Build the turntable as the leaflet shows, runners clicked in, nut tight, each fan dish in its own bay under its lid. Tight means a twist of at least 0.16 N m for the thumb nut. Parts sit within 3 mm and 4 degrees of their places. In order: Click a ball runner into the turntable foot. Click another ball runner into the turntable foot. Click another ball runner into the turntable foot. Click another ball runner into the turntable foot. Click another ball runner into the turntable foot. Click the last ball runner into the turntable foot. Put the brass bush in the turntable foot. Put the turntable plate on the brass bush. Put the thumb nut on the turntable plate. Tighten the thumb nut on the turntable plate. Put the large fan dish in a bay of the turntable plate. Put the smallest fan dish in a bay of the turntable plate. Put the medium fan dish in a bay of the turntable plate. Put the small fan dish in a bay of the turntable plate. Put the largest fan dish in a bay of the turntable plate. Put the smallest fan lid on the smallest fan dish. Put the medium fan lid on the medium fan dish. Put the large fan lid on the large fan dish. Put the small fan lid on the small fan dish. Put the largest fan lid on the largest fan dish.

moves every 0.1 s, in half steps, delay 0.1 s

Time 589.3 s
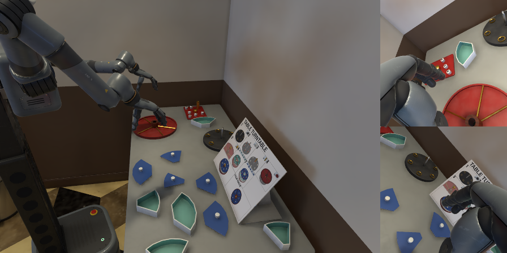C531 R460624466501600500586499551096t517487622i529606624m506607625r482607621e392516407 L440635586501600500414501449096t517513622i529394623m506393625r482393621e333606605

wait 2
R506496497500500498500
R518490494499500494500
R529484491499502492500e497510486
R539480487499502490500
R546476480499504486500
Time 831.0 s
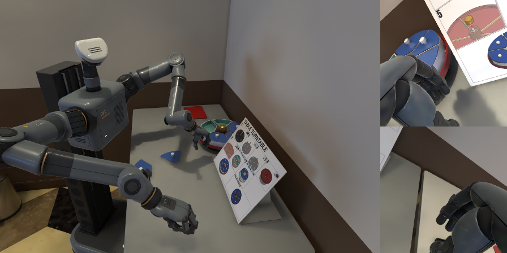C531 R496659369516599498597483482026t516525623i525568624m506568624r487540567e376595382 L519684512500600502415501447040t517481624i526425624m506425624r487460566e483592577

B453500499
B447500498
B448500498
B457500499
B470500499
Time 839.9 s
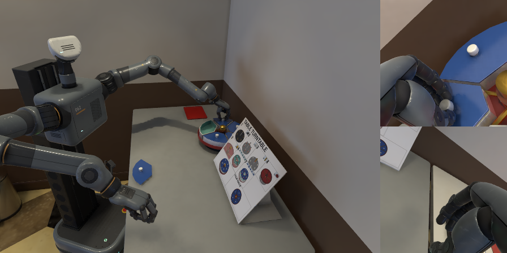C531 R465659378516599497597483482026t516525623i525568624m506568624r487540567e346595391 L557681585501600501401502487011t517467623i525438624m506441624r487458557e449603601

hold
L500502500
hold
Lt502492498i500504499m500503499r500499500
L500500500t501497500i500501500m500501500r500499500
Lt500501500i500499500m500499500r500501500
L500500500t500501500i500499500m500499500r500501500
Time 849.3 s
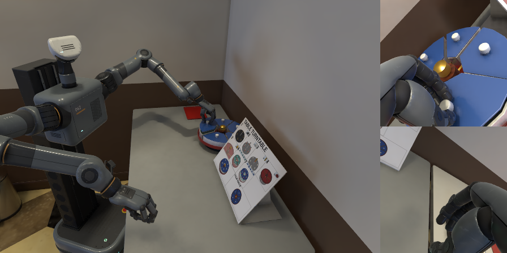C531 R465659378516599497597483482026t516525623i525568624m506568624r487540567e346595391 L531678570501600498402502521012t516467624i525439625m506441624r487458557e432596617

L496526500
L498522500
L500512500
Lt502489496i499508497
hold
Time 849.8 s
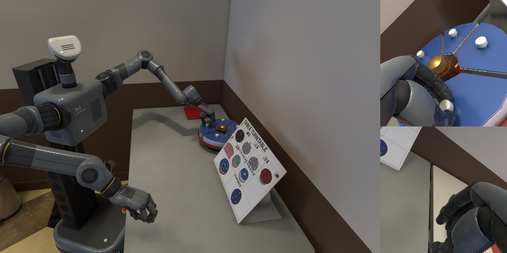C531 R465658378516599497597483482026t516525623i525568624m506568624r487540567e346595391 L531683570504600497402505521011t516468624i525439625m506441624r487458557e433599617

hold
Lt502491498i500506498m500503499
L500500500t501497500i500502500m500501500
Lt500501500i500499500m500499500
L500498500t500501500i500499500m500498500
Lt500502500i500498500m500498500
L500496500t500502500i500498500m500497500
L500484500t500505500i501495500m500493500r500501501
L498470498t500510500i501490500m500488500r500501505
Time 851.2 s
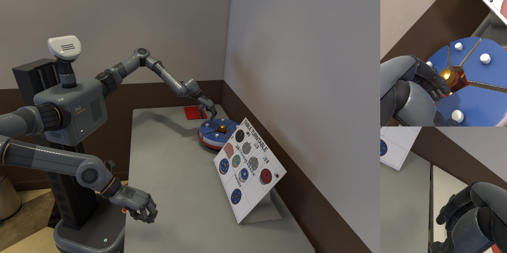C531 R465659378516599497597483482026t516525623i525568624m506568624r487540567e346595391 L530668568503600498402504522040t516481624i526425625m506425624r487460565e429596619

L489420485502504502500r500500501
L491436489502502504500r500500501
L493456493
L498478496
hold
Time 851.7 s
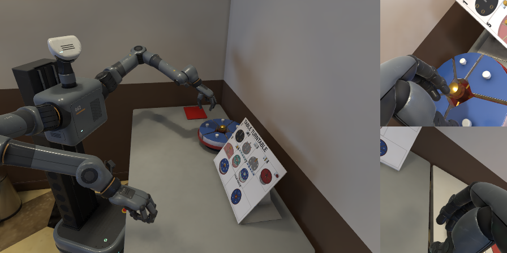C531 R465659378516599497597483482026t516525623i525568624m506568624r487540567e346595391 L527651566502600500403502524041t516482624i526425625m506425624r487460566e426592620

hold
hold
hold
hold
hold
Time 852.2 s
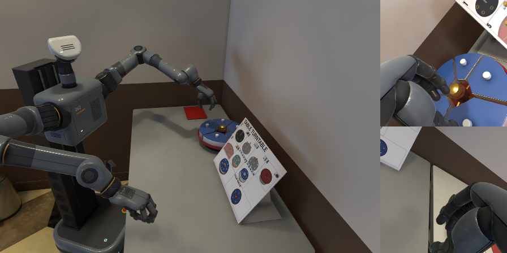C531 R465658378516599497597483482026t516525623i525568624m506568624r487540567e346595391 L527651566501600500403501524041t516482624i526425625m506425624r487460567e426592620

hold
hold
hold
hold
hold
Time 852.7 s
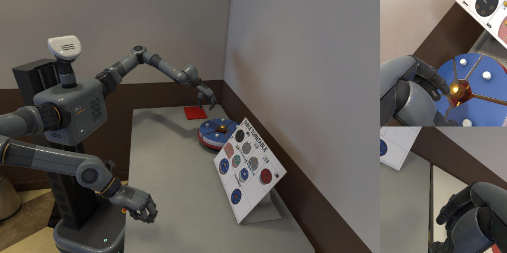C531 R465658378516599497597483482026t516525623i525568624m506568624r487540567e346595391 L527651566501600500403501524041t516482624i526425625m506425624r487460567e426592620

done
